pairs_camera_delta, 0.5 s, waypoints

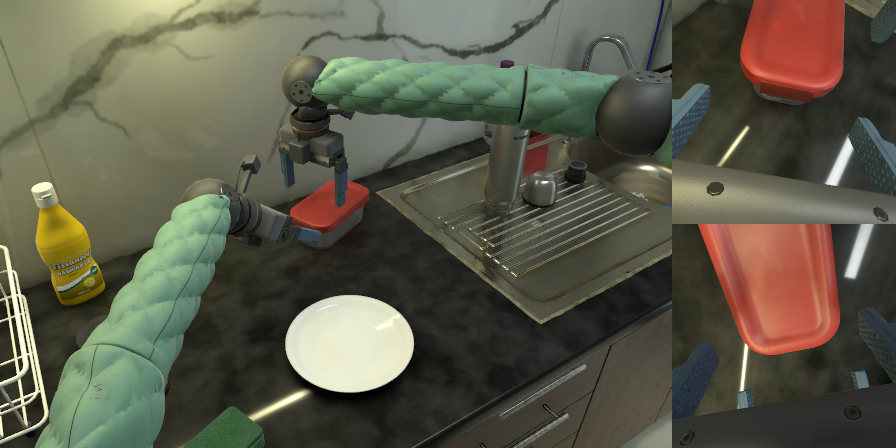R -41 -65 1044, 3 81 58, 81 33 -49, 110. L -87 1 1012, 48 12 87, 81 33 -49, 110. Camera 670, -3 -81 -58

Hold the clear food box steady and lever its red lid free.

R: position x=-1 y=+4 z=+3 rotation rx=+0.0 ry=+0.0 rz=-0.1 | L: position x=+6 y=+3 z=+10 rotation rx=+0.0 ry=+0.0 rz=-0.1
